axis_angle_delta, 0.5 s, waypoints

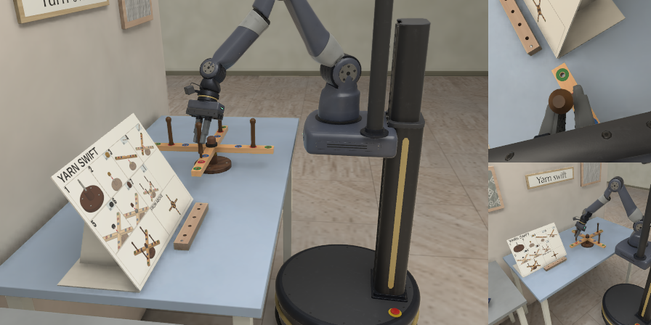R 478 320 157, 11 50 -86, 98 -21 0, 13. Base. Camera 19 1650 670, 21 -89 -39, -98 -22 -4

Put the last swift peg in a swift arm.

position: 0.0 0.0 -1.8; gripper: 0.8
base: 0.0 0.0 0.0
